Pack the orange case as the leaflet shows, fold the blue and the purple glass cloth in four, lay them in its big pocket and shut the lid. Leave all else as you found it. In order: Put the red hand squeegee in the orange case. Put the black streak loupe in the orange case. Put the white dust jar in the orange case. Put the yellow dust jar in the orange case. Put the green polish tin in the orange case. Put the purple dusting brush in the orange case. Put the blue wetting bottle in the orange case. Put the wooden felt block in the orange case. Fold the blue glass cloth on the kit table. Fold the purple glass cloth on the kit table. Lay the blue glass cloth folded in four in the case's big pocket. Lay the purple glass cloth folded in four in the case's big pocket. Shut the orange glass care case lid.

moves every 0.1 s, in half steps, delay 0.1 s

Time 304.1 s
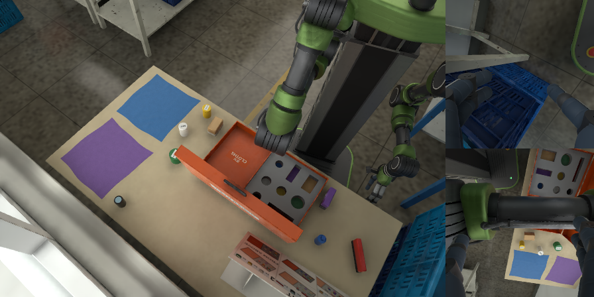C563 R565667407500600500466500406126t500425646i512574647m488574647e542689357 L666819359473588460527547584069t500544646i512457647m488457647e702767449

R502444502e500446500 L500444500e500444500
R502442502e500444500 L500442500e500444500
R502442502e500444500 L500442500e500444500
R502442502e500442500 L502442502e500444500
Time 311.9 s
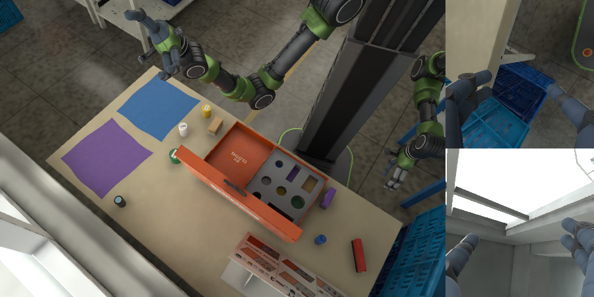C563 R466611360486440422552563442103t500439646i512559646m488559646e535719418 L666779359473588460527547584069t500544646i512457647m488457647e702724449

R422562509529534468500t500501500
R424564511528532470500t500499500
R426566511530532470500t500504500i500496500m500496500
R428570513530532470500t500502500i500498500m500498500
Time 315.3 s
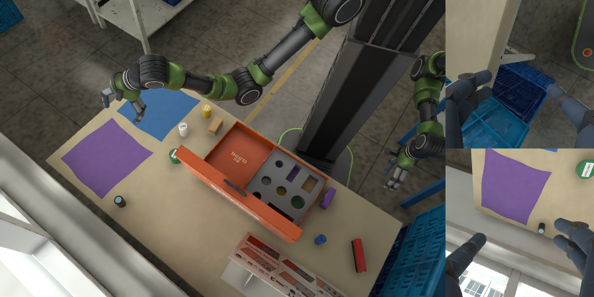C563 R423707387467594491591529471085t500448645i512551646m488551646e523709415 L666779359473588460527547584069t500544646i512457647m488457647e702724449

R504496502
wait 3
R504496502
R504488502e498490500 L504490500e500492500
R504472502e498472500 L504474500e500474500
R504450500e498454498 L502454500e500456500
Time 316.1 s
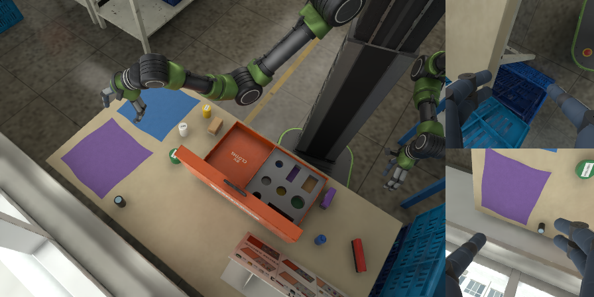C563 R423706387467594491591529471085t500448645i512551646m488551646e523709415 L666778359473588460527547584069t500544646i512457647m488457647e702724449

R504434500e496440498 L502438502e500446500
R504430500e494436498 L502432502e500442500
R502432502e496436498 L502434502e500442500
R502438502e498440500 L502440502e500442500
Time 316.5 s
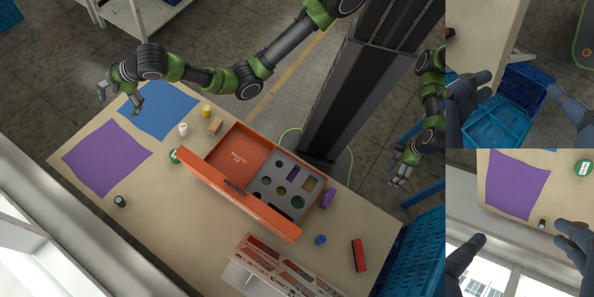C563 R423697387467594491591529471085t500448645i512551646m488551646e523701415 L666768359473588460527547584069t500544646i512457647m488457647e701716449

R502450502e502446502 L502452500e500442500
Le500460500
hold
hold
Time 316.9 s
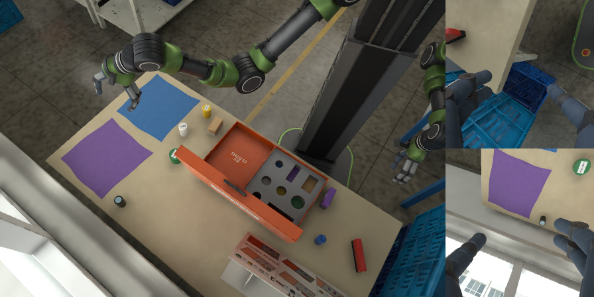C563 R423690387467594491591529471085t500448645i512551646m488551646e523692415 L666761359473588460527547584069t500544646i512457647m488457647e702707449

hold
hold
L498502482496506498500
L493508462494512496500t500499500i500501500m500501500
L487512438490520492500
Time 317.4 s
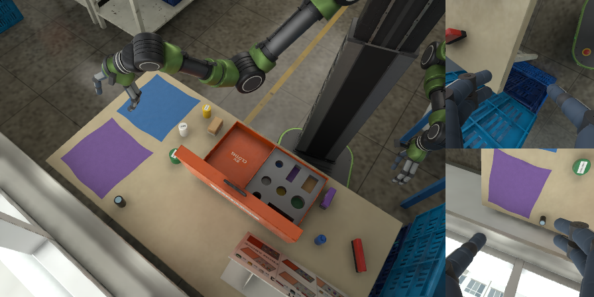C563 R423689387467594491591529471085t500448645i512551646m488551646e523691415 L666761358473588460529547583069t500544646i512457647m488457647e701707449

L479516418490528488500
L472518402488534486500t500496500i500503500m500503500
L466518391488536484500t500498500i500502500m500502500
L462516387488538482500t500495500i500504500m500504500
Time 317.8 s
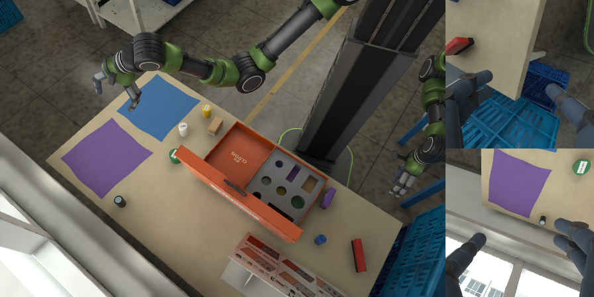C563 R423689387467594491591529471085t500448645i512551646m488551646e523691415 L662764345472587459544549575066t500542646i512459647m488459647e700712437

L458514387488540480500t500499500i500501500m500501500
L454512389490540478500i500501500m500501500
L450508393492540478500t500499500
L448506399494540476500t500499500i500501500m500501500
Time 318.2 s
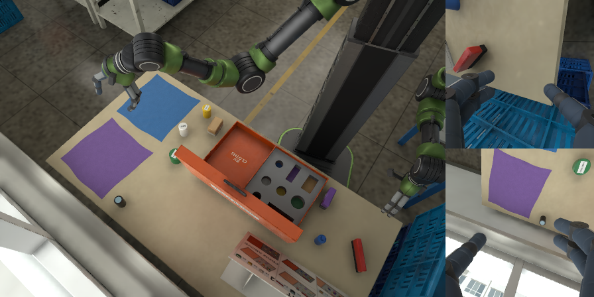C563 R423689387467594491591529471085t500448645i512551646m488551646e523691415 L655767327473588460564547560062t500540646i512461647m488461647e694717419

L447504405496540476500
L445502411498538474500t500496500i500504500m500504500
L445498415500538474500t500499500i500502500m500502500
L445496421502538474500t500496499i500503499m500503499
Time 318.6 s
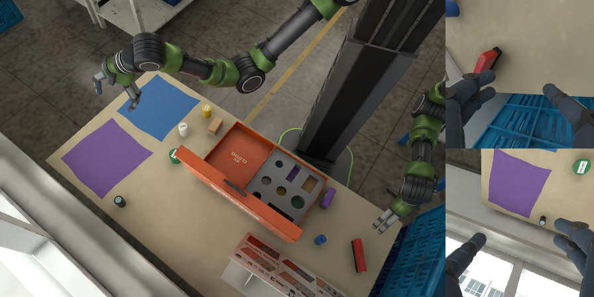C563 R423689387467594491591529471085t500448645i512551646m488551646e523691416 L646768311477591464582538544058t500537646i512462647m488462647e687719402

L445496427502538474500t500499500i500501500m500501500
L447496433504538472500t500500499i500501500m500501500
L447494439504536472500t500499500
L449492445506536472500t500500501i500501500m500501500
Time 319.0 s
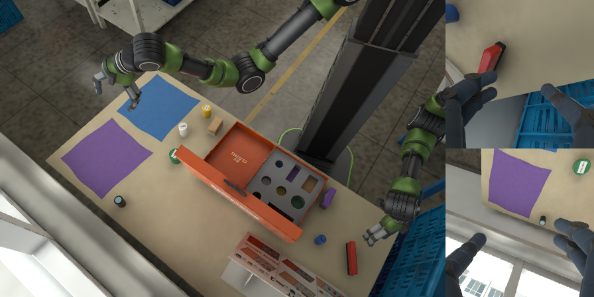C563 R423689387467594491591529471085t500448645i512551646m488551646e523692416 L637768300484594470594524526055t500536645i512464647m488464647e677717387

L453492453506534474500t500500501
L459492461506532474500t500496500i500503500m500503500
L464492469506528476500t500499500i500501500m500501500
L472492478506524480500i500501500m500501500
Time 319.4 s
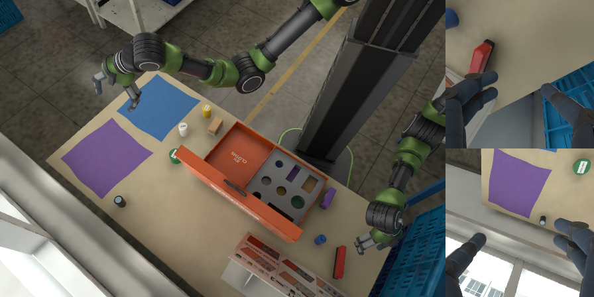C563 R423689387467594491591529471085t500448645i512551646m488551646e523692416 L630767292494597476599509508052t500534646i512465647m488465647e667712375

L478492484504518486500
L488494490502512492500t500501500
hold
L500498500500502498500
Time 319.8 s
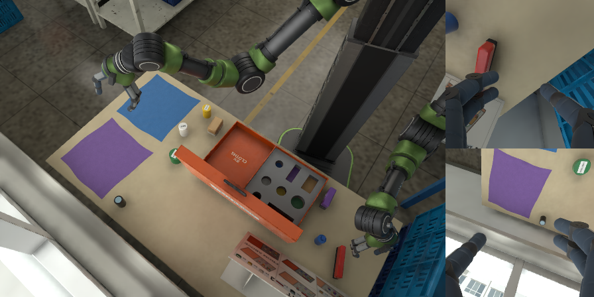C563 R423689387467594491591529471085t500448645i512551646m488551646e523692416 L626766289499598479600501499052t500535646i512466647m488466647e662709370

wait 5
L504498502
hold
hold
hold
